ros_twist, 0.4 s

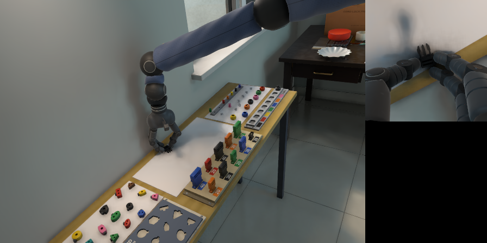R 949 -275 24, 8 -3 -100, 64 77 3, 18, tips 0 -22 177, 15 22 179, -15 16 177. Base. Camera 304 387 691, 53 -66 -53, -83 -54 -16

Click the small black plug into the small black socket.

twist: {linear: {x: -0.017, y: -0.013, z: 0.026}, angular: {x: 0.01, y: 0.00, z: -0.18}}
gripper: {position: 0.004}
thumb: {thumb_x: 0.000, thumb_y: 0.000, thumb_z: 0.000}
index: {index_x: 0.000, index_y: 0.000, index_z: 0.000}
middle: {middle_x: 0.000, middle_y: 0.000, middle_z: 0.000}
cmd_vel: {linear: {x: 0.000, y: 0.000}, angular: {z: 0.000}}
